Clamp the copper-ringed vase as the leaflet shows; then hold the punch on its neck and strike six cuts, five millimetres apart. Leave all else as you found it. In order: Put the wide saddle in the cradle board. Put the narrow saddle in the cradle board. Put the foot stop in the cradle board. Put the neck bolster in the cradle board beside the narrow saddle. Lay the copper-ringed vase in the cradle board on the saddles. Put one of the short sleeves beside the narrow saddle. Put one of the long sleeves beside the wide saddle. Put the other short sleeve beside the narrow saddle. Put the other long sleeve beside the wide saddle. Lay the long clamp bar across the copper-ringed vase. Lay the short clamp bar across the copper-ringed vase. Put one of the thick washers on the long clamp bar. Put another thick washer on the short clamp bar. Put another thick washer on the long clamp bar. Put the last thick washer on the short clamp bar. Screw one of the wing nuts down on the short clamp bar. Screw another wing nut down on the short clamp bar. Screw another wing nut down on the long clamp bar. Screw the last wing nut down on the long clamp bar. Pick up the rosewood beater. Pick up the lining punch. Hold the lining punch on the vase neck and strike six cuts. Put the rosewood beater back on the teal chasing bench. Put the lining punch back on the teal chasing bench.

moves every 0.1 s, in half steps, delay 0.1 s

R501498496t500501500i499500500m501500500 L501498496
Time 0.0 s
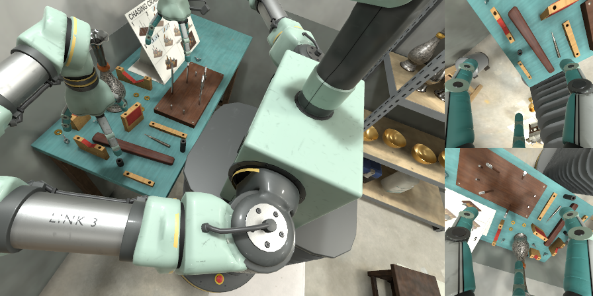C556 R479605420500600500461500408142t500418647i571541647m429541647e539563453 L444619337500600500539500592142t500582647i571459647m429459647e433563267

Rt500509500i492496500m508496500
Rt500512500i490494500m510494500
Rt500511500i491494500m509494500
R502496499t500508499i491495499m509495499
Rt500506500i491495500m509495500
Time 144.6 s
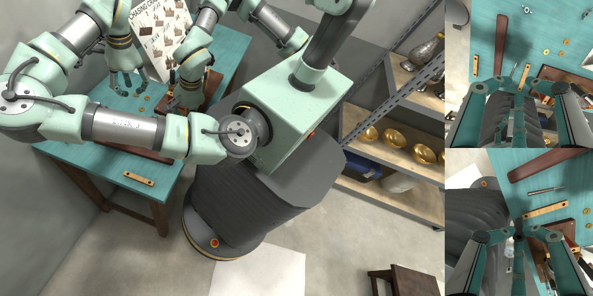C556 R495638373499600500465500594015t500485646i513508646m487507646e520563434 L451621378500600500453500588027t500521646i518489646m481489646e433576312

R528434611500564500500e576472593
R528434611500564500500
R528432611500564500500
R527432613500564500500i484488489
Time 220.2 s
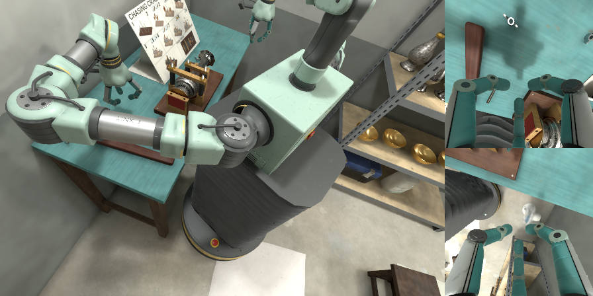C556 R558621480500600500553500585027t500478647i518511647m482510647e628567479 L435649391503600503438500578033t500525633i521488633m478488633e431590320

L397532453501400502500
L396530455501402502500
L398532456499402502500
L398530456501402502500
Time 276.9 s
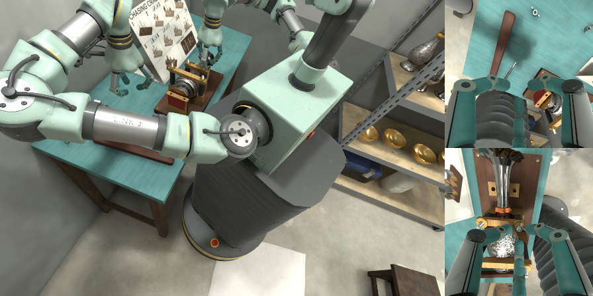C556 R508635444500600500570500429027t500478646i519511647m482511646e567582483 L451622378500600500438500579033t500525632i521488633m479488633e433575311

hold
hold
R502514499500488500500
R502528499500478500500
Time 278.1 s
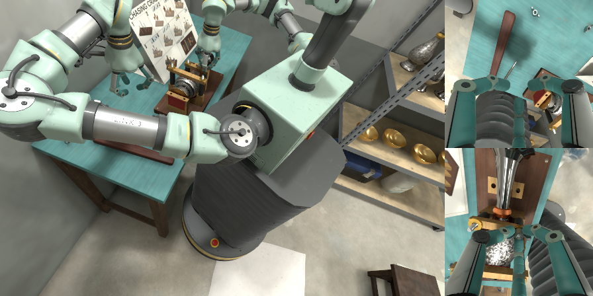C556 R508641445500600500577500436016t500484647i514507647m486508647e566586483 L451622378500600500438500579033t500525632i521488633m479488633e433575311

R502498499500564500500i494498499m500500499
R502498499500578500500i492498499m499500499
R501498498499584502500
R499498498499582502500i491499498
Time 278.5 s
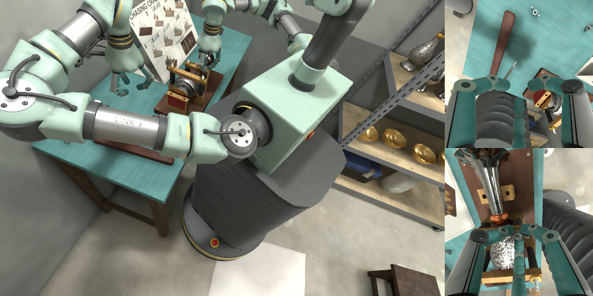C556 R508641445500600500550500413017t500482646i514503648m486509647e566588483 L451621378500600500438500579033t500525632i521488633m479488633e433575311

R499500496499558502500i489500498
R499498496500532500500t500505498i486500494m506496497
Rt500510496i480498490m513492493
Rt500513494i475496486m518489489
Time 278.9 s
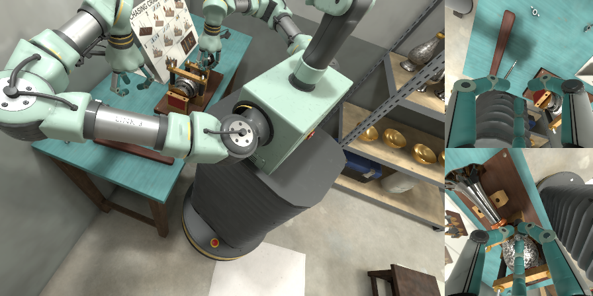C556 R509641445500600500520500402015t500484645i513497647m486509646e566591483 L451621378500600500438500579033t500525632i521488633m479488633e433575311

Ri477498488m517489490
R497498497502504501500
R497498497502528501500t500507496
R497498497502552501500
R497498497501560502500
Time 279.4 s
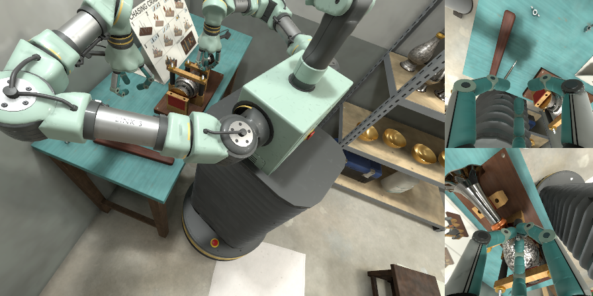C556 R509641445500600500516500401012t500488644i513496646m487509646e566591483 L451621378500600500438500579033t500525632i521488633m479488633e433575311

R499498496500550500500t500507496i478503490
R499496496500530500500i478505491m514486490
Ri478507492m513484490
Ri477508492
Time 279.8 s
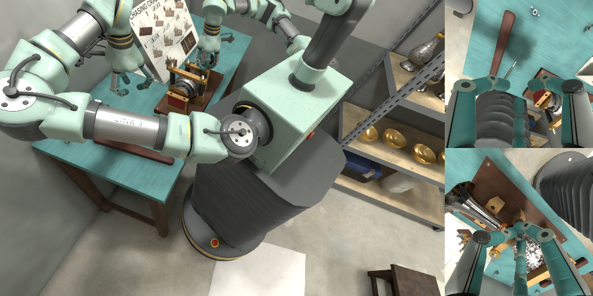C556 R509641445500600500487500401013t500488643i512491644m489512646e566593483 L451622378500600500438500579033t500525632i521488633m479488633e433575311

Rm512482490
R499498496502502501500i477509491m513482489
hold
Ri476509491m513482489
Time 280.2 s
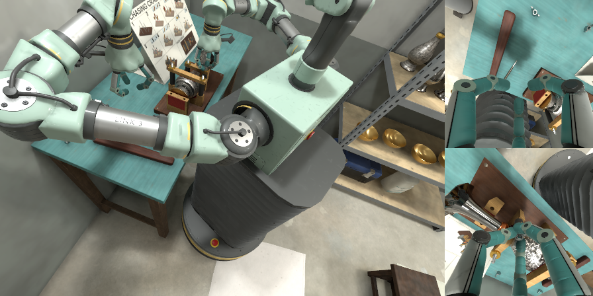C556 R509641445500600500486500401012t500488644i511491644m488511646e566593483 L451621378500600500438500579033t500525632i521488633m479488633e433575311

R497498497501498498500t500505498i482505494m512489493
R497498497501474498500t500502499i495501498m503495498
R497498495502452499500t500499500i501500500m499500500
R499498496502452501500t500498500i501501500m498501500
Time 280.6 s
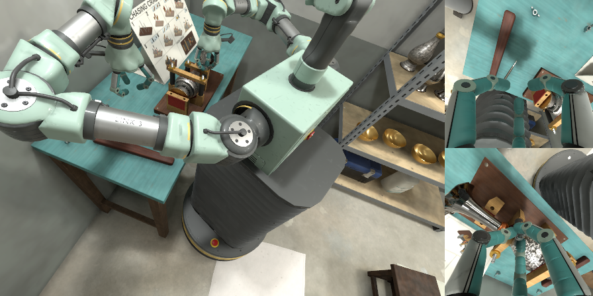C556 R509641445500600500489500401013t500487644i512492645m488511646e566593483 L451621378500600500438500579033t500525632i521488633m479488633e433575311

Rt500497500i502502500m497503500
Rt500496500i503502500m496503500
Rt500492501i509513500m496501500
Rt500494502i510515501m496499501
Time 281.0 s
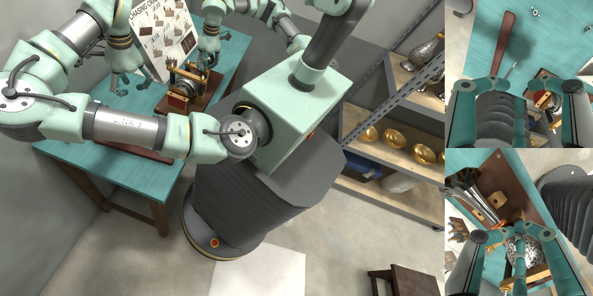C556 R508641444500600500510500400019t500484644i515492644m486512646e566591483 L451622378500600500438500579033t500525632i521488633m479488633e433575311

Rt500498502i507520502
R502496499t500500502i504518502
Rt500500501i501514501
Ri497503500
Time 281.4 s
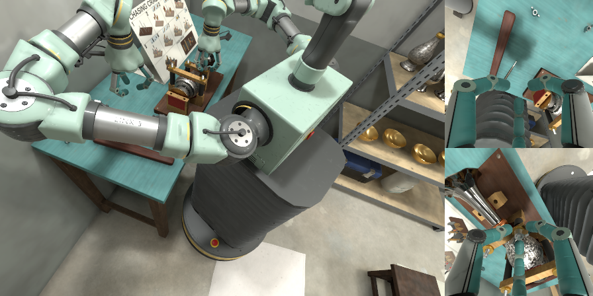C556 R508641444500600500510500400030t500479646i524512646m482512647e566591483 L451622378500600500438500579033t500525632i521488633m479488633e433575311

Ri496497500
Ri496495500m499499500
Ri497496500
Ri498497500
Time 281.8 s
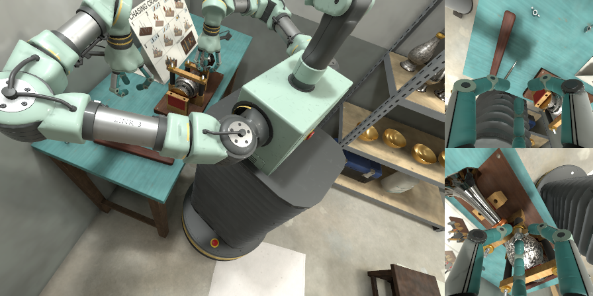C556 R508641444500600500510500400030t500478647i521514646m482511647e566591483 L451622378500600500438500579033t500525632i521488633m479488633e433575311

Ri498497500
Ri498497500 Lt500507506i506497506m494496506
Ri497497500 Lt500522514i521488514m478487514
Ri497497499 Lt500543515i534480515m466480515
Ri497496499 Lt500547508i539477508m461478508
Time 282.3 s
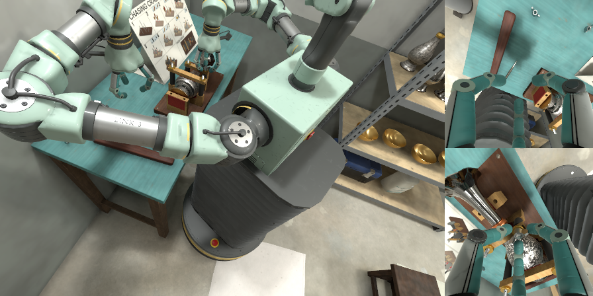C556 R508641444500600500510500400029t500478647i520512648m481511647e566591483 L451622378500600500438500579062t500539643i533481643m466480643e433575311

Lt500530501
Ri497496498 Lt500517497i518490497m482490497
Lt500507498
Ri496496498 Lt500504499m495497499
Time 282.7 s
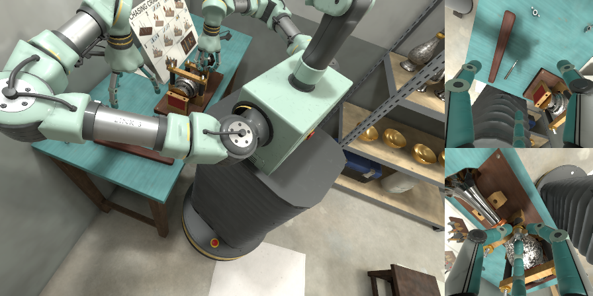C556 R508641444500600500510500400029t500478647i520512647m481511647e566591483 L451622378500600500438500579142t500580647i568461647m432461647e433575311

Li502499500
Ri496496498
R502494501 Lt500494500i495503500m504502500
R502480501 L500500500500494500500t500487500i489506500m511506500
R505462504 L496506501500486500500t500488500i490506500
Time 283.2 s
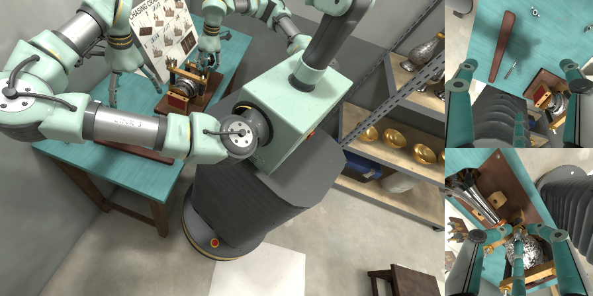C556 R508641444500600500510500400028t500478647i520512647m481511647e566591483 L451622378500600500438500579142t500580647i570460647m430460647e433575311

R521446516 L489512503500476500500t500491500i491505500m509505500
R541440532i494495497 L482516503500470500500t500494500i490506500m509505500
R568446548i494496497 L481518503500464500500t500496500i490506500m510506500
R584452558i500501500 L480520505500460500500t500495500i491505500m509505500
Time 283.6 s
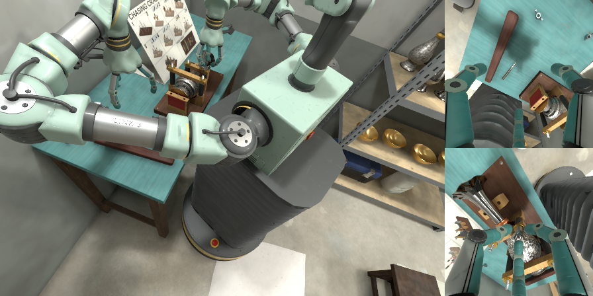C556 R511634446500600501510501400026t500478647i517509646m481511647e569586484 L449623378500600500430500571117t500566647i557467647m442467647e433576311

R592456565i503503502 L480522505499458502500t500494500i490505500m509505500
R592458565 L478522504499458502500t500492500i490506500m510506500
R589462562i502502501 L478524504499458502500t500492500i490506500m510506500
R580464555i501501500 L478522504500458500500t500492500i490506500m510506500
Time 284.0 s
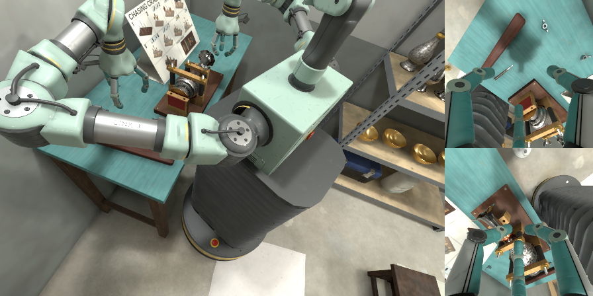C556 R525627457500600500510500400027t500478647i518510647m481511647e587582487 L445627379500600500415500553094t500559647i545474647m454473647e432579311

R566472545 L478524504500458500500t500492500i490506500m510506500
R549478534 L476522504500458500500t500492500i489506500m510506500
R530486521 L477524502502458501500t500490500i489506500m511506500
L477522502502458501500t500488500i489506500m511506500
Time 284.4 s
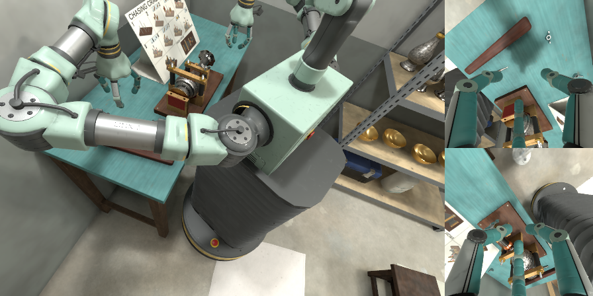C556 R537622465500600500510500400028t500478647i519511647m481511647e602579487 L441632380500600500405501530069t500549647i533481647m466480647e432583311

L477522502500458500500t500488500i495503500m510506500
L476522504499458502500t500488500i495503500m505503500
L478522504499458502500t500487500m504502500
L478524504500458500500t500498500i496502499m504502499
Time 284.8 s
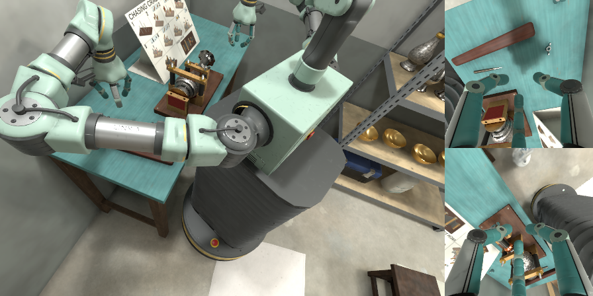C556 R538621467500600500510500400028t500478647i519511647m481511647e604579487 L437636381500600500400500506043t500534647i524486647m477487647e431586311

L478522504500458500500t500496498i492505497m508505497
L476524504500458500500t500498499i499501499m501501499
L478522504500458500500t500494499i496502499m503502499
L477524502500458500500t500494499i496502498m504502498
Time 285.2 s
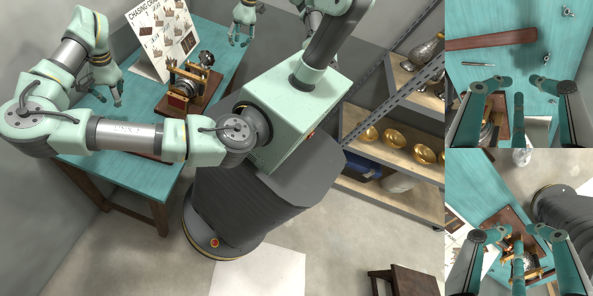C556 R538621467500600500510500400028t500478647i519511647m481511647e603579487 L433640382501600500402500481030t500528646i518490645m483490645e431590312

L479522502502458501500
L477522502501458502500t500502501i503499501m497498501
L476522504499458502500t500501502i506497503m494497503
L476522504500458500500
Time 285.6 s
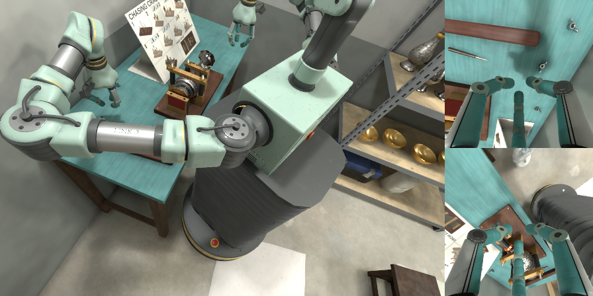C556 R538621467500600500510500400028t500478647i519511647m481511647e603579487 L429645382500600500409500458023t500523645i515491644m485491644e431593312

L478522504500458500500
L478522504500458500500m499499500
L478522504499458502500
L478522504500458500500
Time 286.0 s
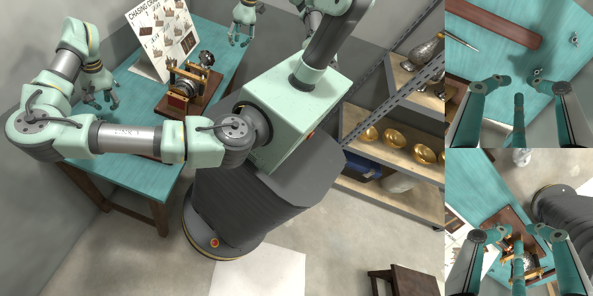C556 R538621467500600500510500400028t500478647i519511647m481511647e603579487 L425649383500600500423500437031t500524647i521488647m480488647e431596313

L479524502500458500500
L476522504500458500500
L478524504500458500500
L478522504501458502500
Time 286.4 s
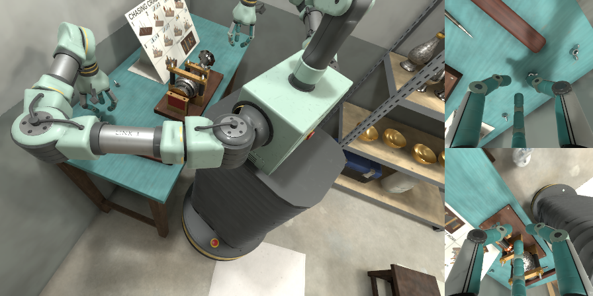C556 R538621467500600500510500400028t500478647i519511647m481511647e603579487 L421653384501600500440500420032t500524647i521488647m479488647e431600315

L479524502499458502500
L477522502499458502500
L477522502500458500500
L476522504502460501500
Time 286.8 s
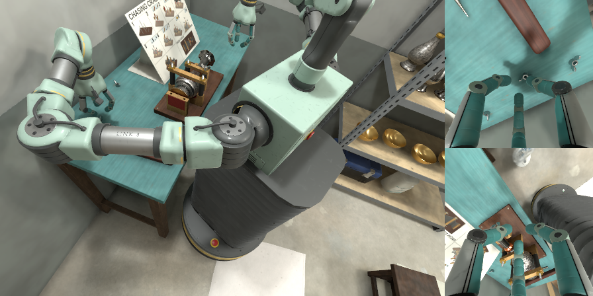C556 R538621467500600500510500400028t500478647i519511647m481511647e603579487 L417657385500600499462500408032t500524647i521488647m479488647e431603316

L478520504502462501500
L482518503500464500500
L485514502500470500500
L489512501500476500500
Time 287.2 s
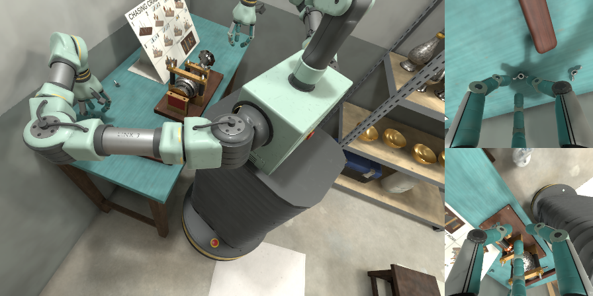C556 R538621467500600500510500400028t500478647i519511647m481511647e603579487 L412661386500600500484500401032t500524647i521488647m479488647e431606318

hold
L498500499
hold
hold
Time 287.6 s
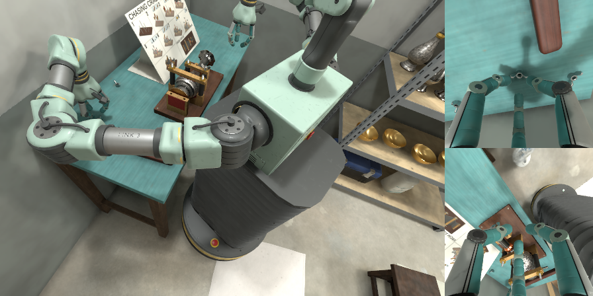C556 R538621467500600500510500400028t500478647i519511647m481511647e603579487 L411663386501600500495500400032t500524647i521488647m479488647e431607318

L501516498499500502500
L501536498
L503552497
L502552499
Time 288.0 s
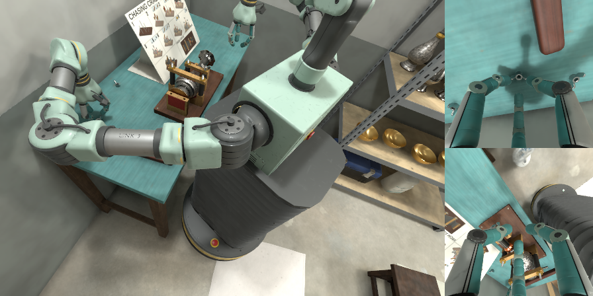C556 R538621467500600500510500400028t500478647i519511647m481511647e603579487 L411667386500600500495500400032t500524647i521488647m479488647e431609319

L502544499
L502532499
L502518499
hold
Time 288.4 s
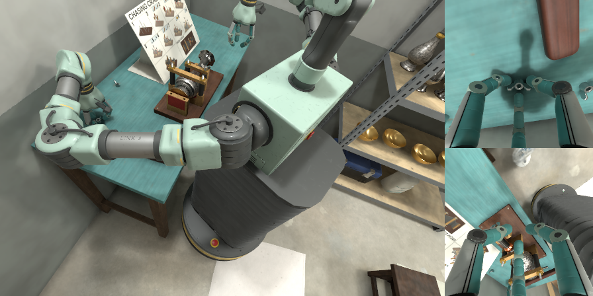C556 R538621467500600500510500400028t500478647i519511647m481511647e603579487 L411674386500600500495500400032t500524647i521488647m479488647e432613319

hold
hold
Lt500494500i495502500m504503500
hold
Lt500494500i495503500m504503500
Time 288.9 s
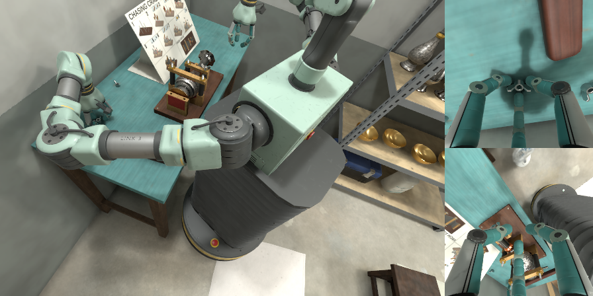C556 R538621467500600500510500400028t500478647i519511647m481511647e603579487 L411675386500600500495500400027t500521647i519489647m481489647e432614319

Lt500494500i495503500m505502500
Lt500494500i495503500m505502500
Lt500494500i495503500m505502500
Lt500499500i495503500m500501500
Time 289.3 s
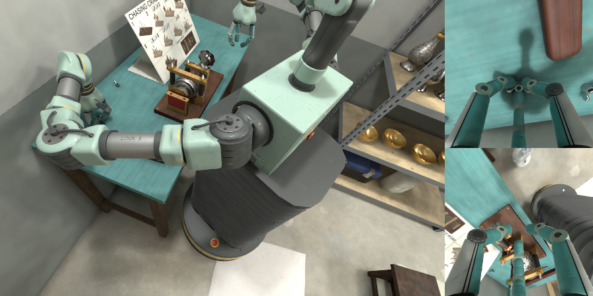C556 R538621467500600500510500400028t500478647i519511647m481511647e603579487 L411675386500600500495500400015t500514647i514492647m486491647e432614319

Lt500500499i494503499
Lt500496498i496502498m504503498
Lt500491496i493504495m511505495
L501500498t500487494i489506493m516508492
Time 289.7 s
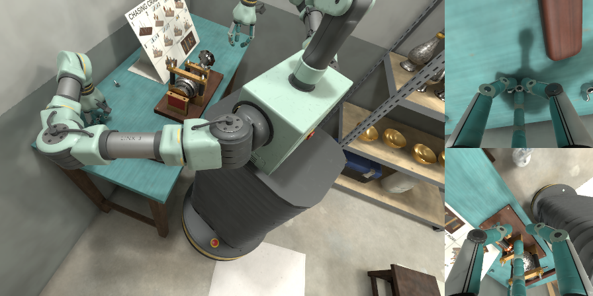C556 R538621467500600500510500400028t500478647i519511647m481511647e603579487 L411675386500600500495500400013t500513647i511494647m485492647e432614319

Lt500487494i486508492m517509491
hold
Lm515509492
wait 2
L502494499
L502490499
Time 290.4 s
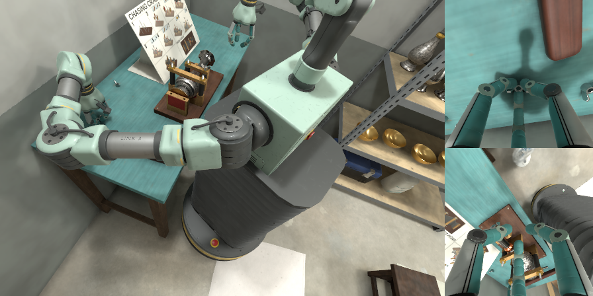C556 R538621467500600500510500400028t500478647i519511647m481511647e603579487 L411675386500600500495500400011t500511647i511494647m487492647e432614319

L502486499
L501480498
L502466499m515510491
L506450502
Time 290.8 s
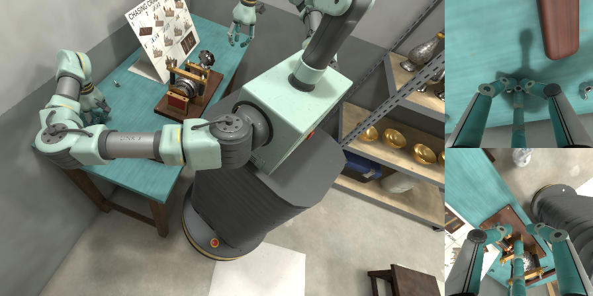C556 R538621467500600500510500400028t500478647i519511647m481511647e603579487 L411673386500600500495500400011t500511647i511494647m487491647e432613318

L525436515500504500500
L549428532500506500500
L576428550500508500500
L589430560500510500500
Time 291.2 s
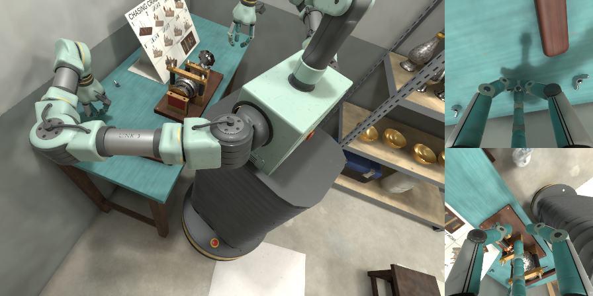C556 R538621466500600500510500400028t500478647i519511647m481511647e603579487 L414665388500600500493500400010t500511647i511494647m487492647e431608320

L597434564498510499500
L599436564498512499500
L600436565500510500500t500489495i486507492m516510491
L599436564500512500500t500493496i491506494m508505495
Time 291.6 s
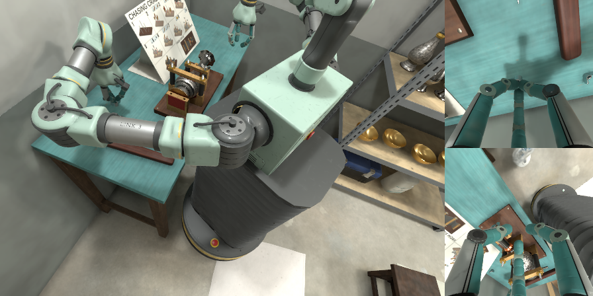C556 R538621467500600500510500400028t500478647i519511647m481511647e603579487 L429653398499600499487499401000t500506644i506496644m493496644e431603329

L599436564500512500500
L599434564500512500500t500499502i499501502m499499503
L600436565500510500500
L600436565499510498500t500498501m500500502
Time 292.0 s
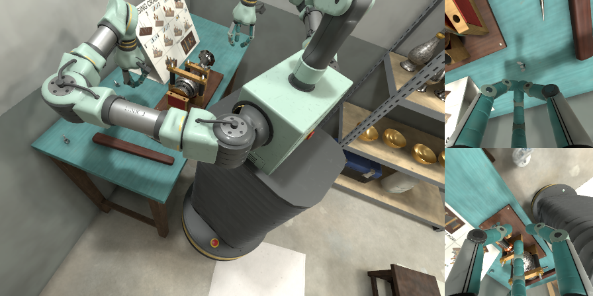C556 R538621467500600500510500400028t500478647i519511647m481511647e603579487 L446643410499600499481499402000t500507645i506496645m493496644e433597342

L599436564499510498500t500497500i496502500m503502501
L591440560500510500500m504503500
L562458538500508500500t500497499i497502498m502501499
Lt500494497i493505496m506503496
